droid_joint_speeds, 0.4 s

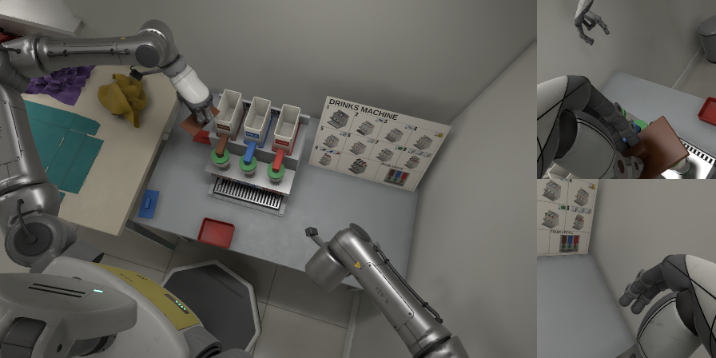R joints 106 85 -110 134 -120 76 -69, 475 -330 342, 0 0 -100, 82 -57 0, 66, tips 12 9 134, 26 92 136, 7 92 135, -11 43 71. L joints 87 77 -76 110 133 -63 -54, 556 224 415, -1 0 -100, 14 99 0, 9, tips 16 -36 134, 25 -62 136, 7 -62 135, -11 -47 60. Torso joints 783. Base. Camera 259 -214 1271, 27 18 -94, 55 -83 0

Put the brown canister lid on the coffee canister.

[0.00, 0.00, 0.00, 0.00, 0.00, 0.00, 0.00, 0.36, 0.000, 0.000, 0.000, 0.000, 0.000, 0.000, 0.000, 0.000, 0.000, 0.000, 0.000, 0.000, 0.13, -0.20, -0.17, -0.27, -0.29, 0.31, 0.64, 1.00, -0.003, 0.001, 0.002, 0.000, 0.000, 0.000, 0.000, 0.000, 0.000, 0.000, 0.000, 0.000, 0.000, 0.000, 0.000, 0.000]
